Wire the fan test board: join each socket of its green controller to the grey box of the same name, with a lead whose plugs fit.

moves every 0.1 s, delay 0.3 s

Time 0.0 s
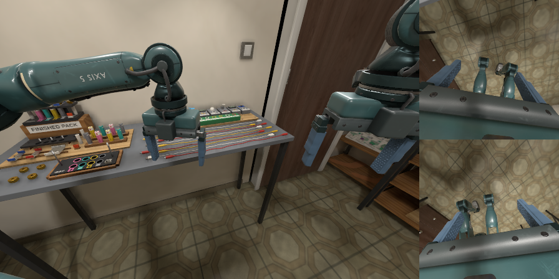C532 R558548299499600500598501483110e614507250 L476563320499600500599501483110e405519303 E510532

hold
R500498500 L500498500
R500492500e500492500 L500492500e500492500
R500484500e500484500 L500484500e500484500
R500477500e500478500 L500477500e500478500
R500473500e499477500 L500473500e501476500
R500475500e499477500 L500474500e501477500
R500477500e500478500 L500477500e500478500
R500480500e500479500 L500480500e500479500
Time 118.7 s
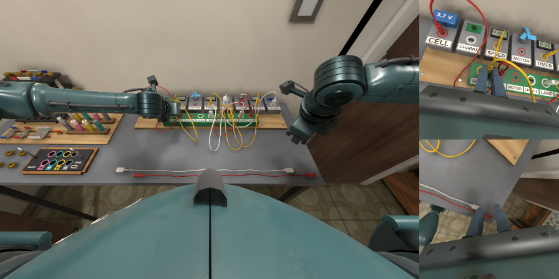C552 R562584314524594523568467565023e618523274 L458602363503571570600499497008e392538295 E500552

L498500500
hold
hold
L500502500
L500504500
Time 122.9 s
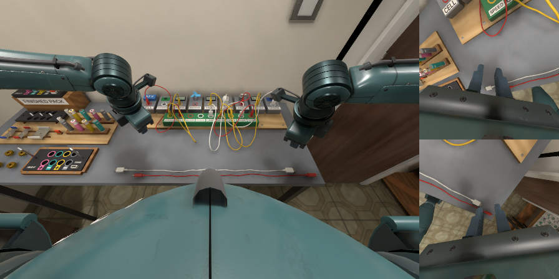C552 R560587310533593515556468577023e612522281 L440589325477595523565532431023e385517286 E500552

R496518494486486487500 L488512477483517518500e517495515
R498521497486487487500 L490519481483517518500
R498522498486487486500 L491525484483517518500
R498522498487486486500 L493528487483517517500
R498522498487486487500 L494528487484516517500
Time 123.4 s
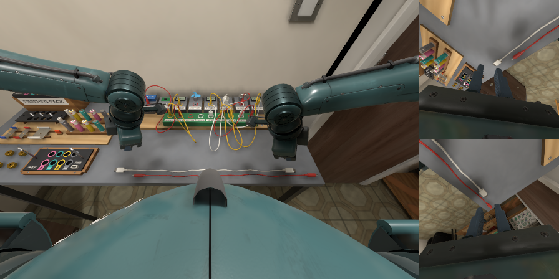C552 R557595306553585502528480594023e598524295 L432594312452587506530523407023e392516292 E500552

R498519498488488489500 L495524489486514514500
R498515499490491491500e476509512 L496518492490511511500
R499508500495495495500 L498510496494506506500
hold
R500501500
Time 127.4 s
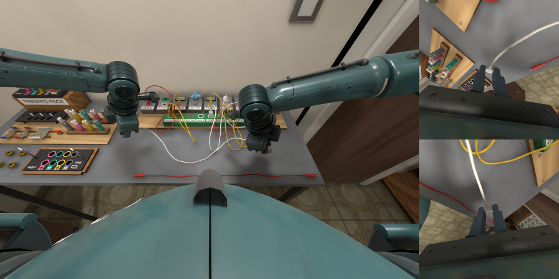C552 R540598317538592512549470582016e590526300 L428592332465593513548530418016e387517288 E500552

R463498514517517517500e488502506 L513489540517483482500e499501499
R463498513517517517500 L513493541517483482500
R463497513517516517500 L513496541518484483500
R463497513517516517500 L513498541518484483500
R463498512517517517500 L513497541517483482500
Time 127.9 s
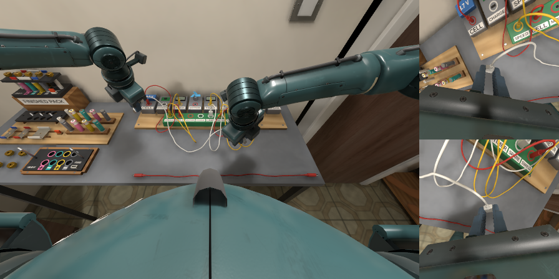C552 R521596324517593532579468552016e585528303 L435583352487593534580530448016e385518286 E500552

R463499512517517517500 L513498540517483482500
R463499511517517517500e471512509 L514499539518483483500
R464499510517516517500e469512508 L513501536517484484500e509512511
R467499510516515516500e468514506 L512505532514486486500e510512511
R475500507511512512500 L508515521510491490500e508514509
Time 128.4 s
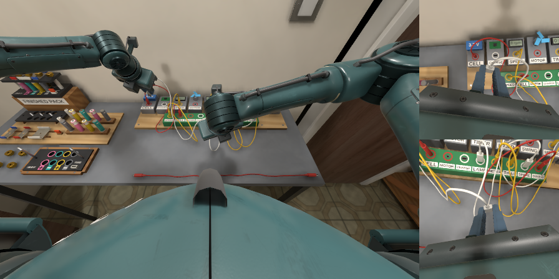C552 R502595331504582557597484517016e572534308 L441582373500580560598513483016e387524290 E500552

R484500505507507508500 L504525511505496495500
R492499502504503504500 L501531504
L501533501
L501530499500500500500
L500523499
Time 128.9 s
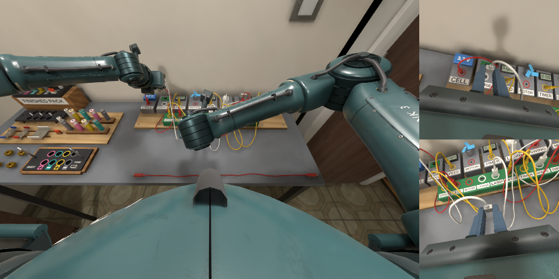C552 R490594334501571571600501498016e562539310 L445590383502570571600499498016e391531295 E500552

L500513500
hold
hold
hold
L500503500
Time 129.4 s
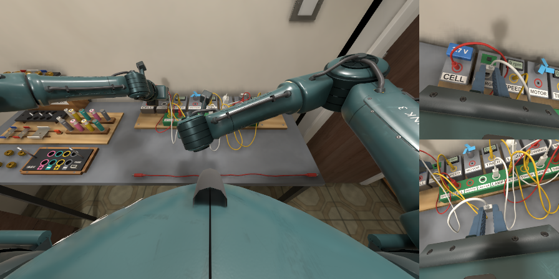C552 R490594334501571571600500498016e561539310 L445600383502570571600499498016e392536296 E500552

L500506500
L500508500
L500508500
L500509500
L500509499e504501503
L500511499e504502503
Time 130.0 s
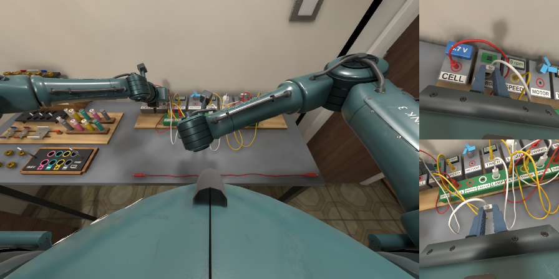C552 R490594334501571571600500498016e561539310 L445603383502570571600499498016e393538296 E500552

L500515499e504505503
L500517499e503510502
L500518499e503508502
L500516499
hold
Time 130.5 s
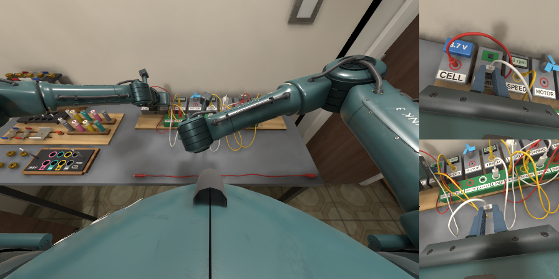C552 R490595334501570571600500498016e561539310 L445606383502569572600499498016e393540297 E500552

hold
hold
L500512499
L500509499
L500504499
L500501499497500500510
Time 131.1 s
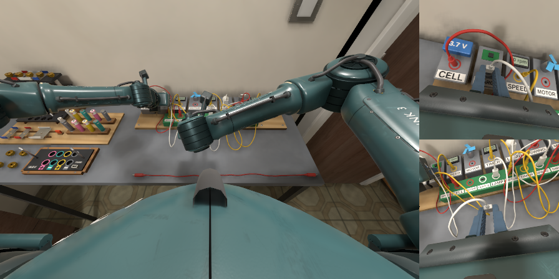C552 R490595334501570571600500498016e561539310 L445606383502569573600499498016e393540297 E500552

L500500499
L500498500
hold
L501499500
L501497498
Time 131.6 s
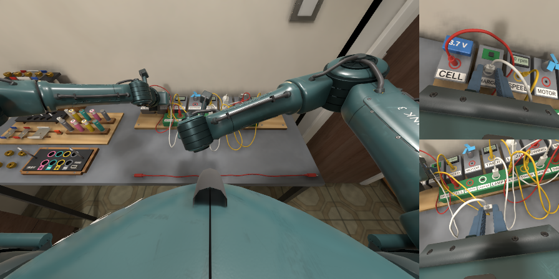C552 R490595334501571571600500498016e561539310 L445606383502571571600499498026e393539296 E500552

L500492495
L499483490
R500500500 L499476484500500501493
R500498503 L500470478
R500494508 L498468473498502502500e484481485
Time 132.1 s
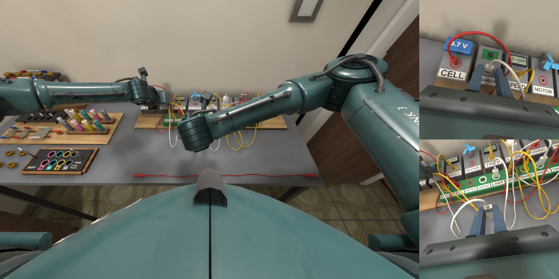C552 R490595334501571571600500498016e561539310 L445603381502571571600499498026e391537295 E500552

R498484520 L494473464494507506500e482476481
R496476531 L490481455489511512500
R495475541 L487490449485514515500
R496480546 L485496447483516517500
R496490546500500499500 L483498446482517518500
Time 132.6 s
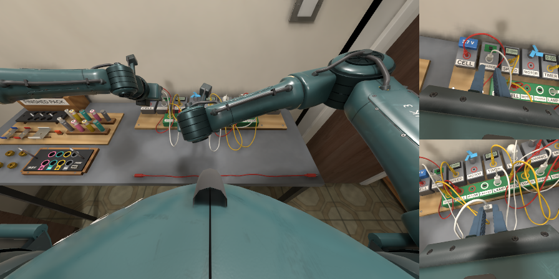C552 R490589342501571571600500498016e562536310 L443589364501576565599508489019e383528287 E500552

R495501541e491500501 L483498446482518518500e490486482
R496514526e491506501 L483498446482518518500e492487484
R498525512e495512501 L484498446483517518500e494490487
R499532502 L485498449483516518500e496492491
R500532500 L486498454485515516500e497493492
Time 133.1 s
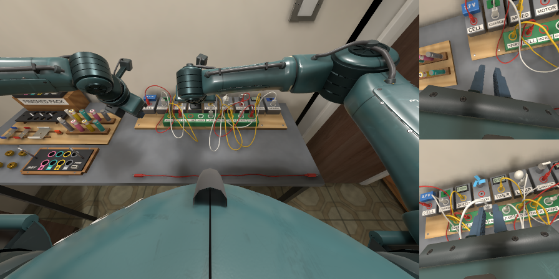C552 R488586362502571570600500498016e559535310 L435586337491591542585528455019e376521276 E500552

R500525499 L490498468489510511500
R500516500 L495499482493505506500
R500508500 L498500493497502503500
hold
hold
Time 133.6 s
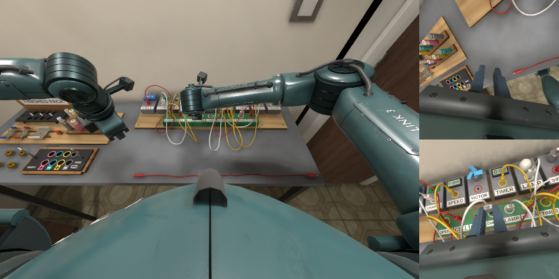C552 R487599363502571571600500498016e558542310 L429585318478594525566534433019e375518273 E500552

hold
R501503500
R502506501500500501500
R502508501
R501507500
R500508500
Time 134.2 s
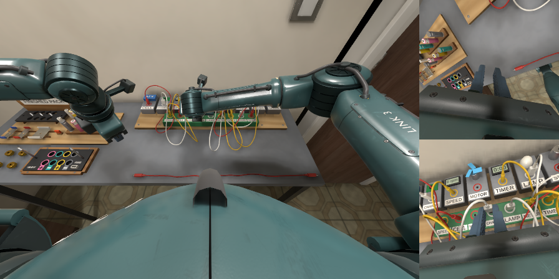C552 R487601363501571571600500498016e558543310 L429585317477594525565534432019e375518273 E500552

R500509499
R500512499
R500515498
R500517498 L500501501
R500519498
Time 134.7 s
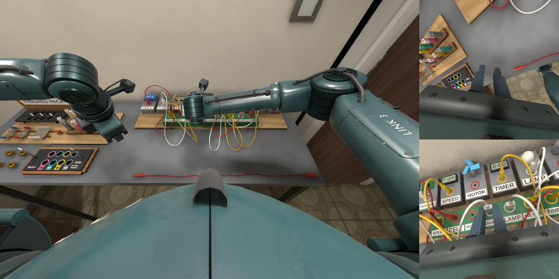C552 R488604364501570571600501498016e558546310 L429585317477594525565534432019e375518273 E500552

R500517498496500500500
R500515498
hold
hold
R500512498e499500500
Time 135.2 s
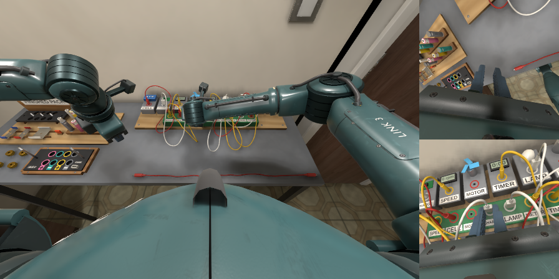C552 R488605364501568573600501498016e558547310 L429585317477594525565534432019e375518274 E500552

R500508498
R500504499
R500500499497500500510
R500499499
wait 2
R500499500
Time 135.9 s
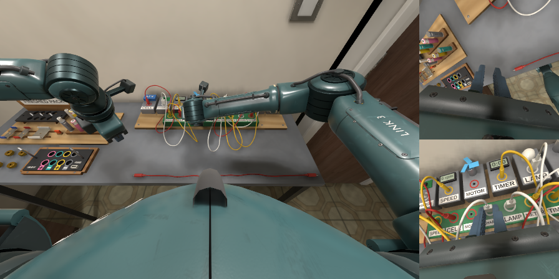C552 R488605363501570571600501497023e558545309 L429585317477594525565534432019e375518273 E500552

R500496498
R500492495
R500484490
R500476485499500500493
R501471479499499499500e505479501
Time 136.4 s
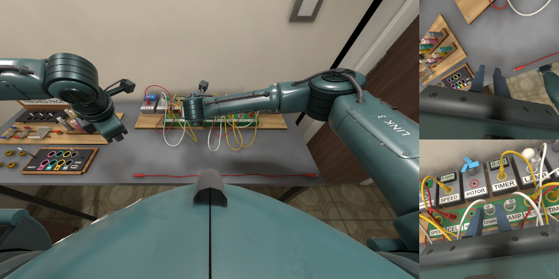C552 R488604363501571571600501497026e558544310 L429585317477594525565534432019e375518273 E500552

R504471474497497497500e508478501
R515478471492493492500e517478498
R527486470487488488500
R539494470484485485500
R545500471483483483500
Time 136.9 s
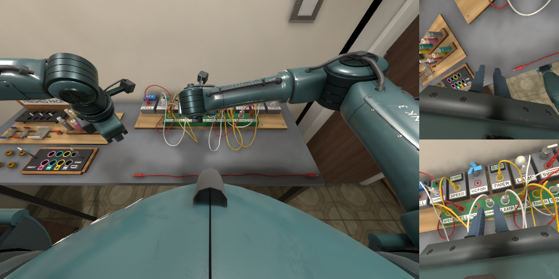C552 R489591352501573568600498501019e563535310 L429585317477594525565534432019e375518273 E500552

R548502472482482482500
R548502472482482482500
R548502472482483482500e530487487 L502501497498501502500
R548503472482483482500e526488487 L506502494496504504500
R548502472482483482500 L512505488492508508500
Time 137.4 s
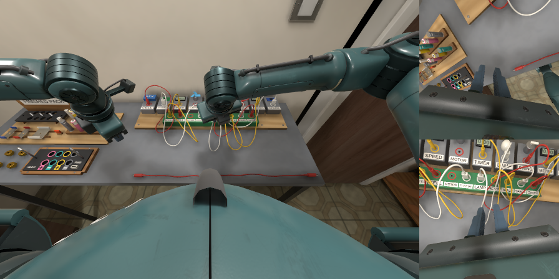C552 R510589337507589546591476533019e581528304 L429585317477594525565534432019e375518273 E500552

R548502472482483483500 L517507483489511511500
R547502473482483483500 L520507480487512513500
R547502473482483482500 L520507479487513514500
R546502473482482482500 L520509480486514514500
R546503474482482482500e514496489 L519512482486514514500
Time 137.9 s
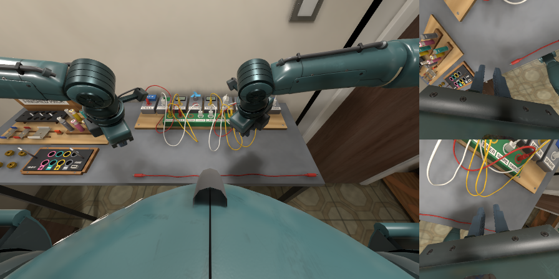C552 R534589322524594522567467567019e594524297 L434587311467593517552532421019e385514284 E500552

R543510475483483482500 L515518486486513514500
R540517477483483483500 L510524490486513514500
R536526479483483483500 L507528494486513514500
R534530481483483483500 L507529495487513513500e541520521
R530530482484484484500 L506527496488512512500
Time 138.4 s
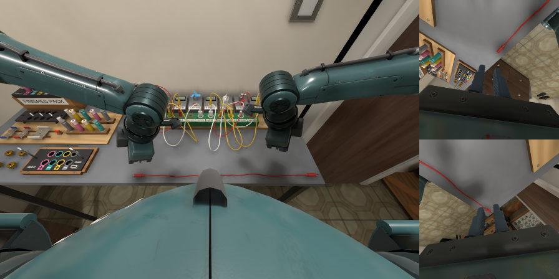C552 R557592309549587505532477592019e601524293 L443594302447584505523520405019e407516301 E500552

R524525485487487487500 L505523497490510510500
R514515491492492492500 L503515498493507507500
R505506497 L502507499
hold
hold
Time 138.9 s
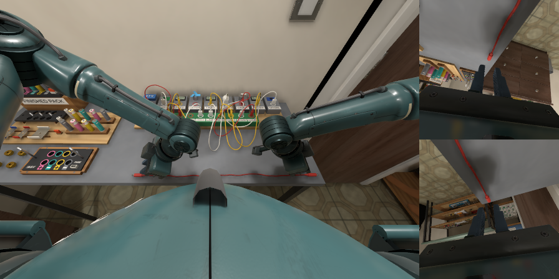C552 R572606299570572499502499600019e600531295 L446607300430571501500502400019e424526309 E500552

hold
R508505501 L492505501
R516511501 L485510501
R521516501e511504491 L479515501
R522517501501500500500e510504491 L479517501499499500500
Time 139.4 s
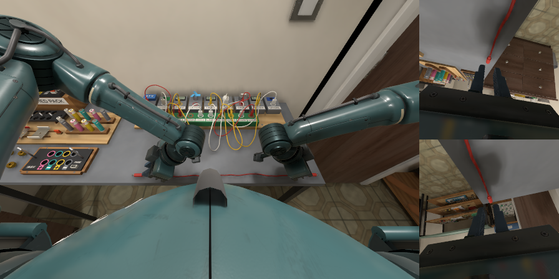C552 R574607299570571499501500600019e600532294 L446608300429571501499501400019e424526309 E500552

R516516501 L484517501
R509514500 L491514500
R504509500 L497509500
R502506500 L499506500
hold
